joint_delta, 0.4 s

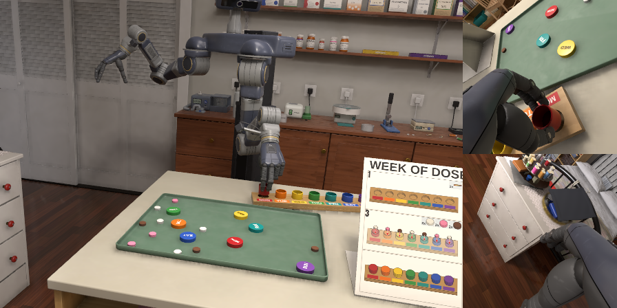R joints 80 78 -53 115 68 -100 36, 420 -370 1101, 0 0 -100, 97 -26 0, 96, tips 15 -12 123, 21 106 124, 4 106 125, -13 107 122, -28 104 102. L joints 38 -9 31 127 10 -82 -6, 212 481 859, 0 0 -100, -52 -86 0, 28, tips 15 -24 124, 24 -67 126, 6 -67 125, -10 -43 56, -22 -42 51. Torso joints 576. Base. Camera 1013 1368 1290, -57 -77 -27, -81 58 7

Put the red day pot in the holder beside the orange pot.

R500500500501500500501500t500500500i500500500r500500500 L498478493478503542507486t502481496i498510497m500506498r500501500l501501501 B500500500
